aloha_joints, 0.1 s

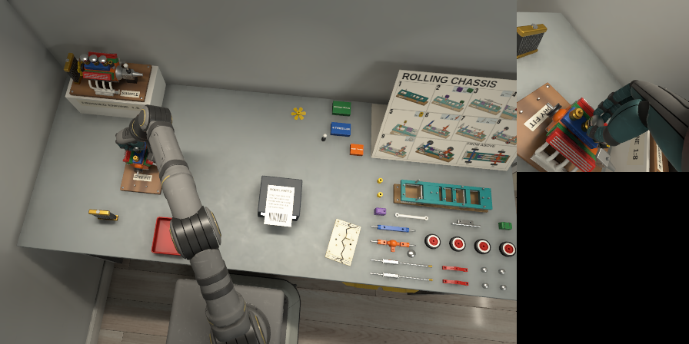R joints -27 50 3 59 36 56 -79, 516 358 126, 3 0 -100, -1 100 0, 15, tips 12 24 104, 18 51 105, 4 52 105. Torso joints 523. Base. Camera 145 -33 1153, 31 3 -95, 11 -99 0
[-0.467, 0.877, 0.056, 1.031, 0.621, 0.973, -1.384, 0.19, 0.012, 0.024, 0.104, 0.018, 0.051, 0.105, 0.004, 0.052, 0.105, 0.523, 0.000, 0.000, 0.000]

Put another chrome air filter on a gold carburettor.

[-0.465, 0.884, 0.058, 1.034, 0.623, 0.965, -1.391, 0.00, 0.013, 0.036, 0.101, 0.017, 0.044, 0.103, 0.004, 0.048, 0.104, 0.523, 0.000, 0.000, 0.000]
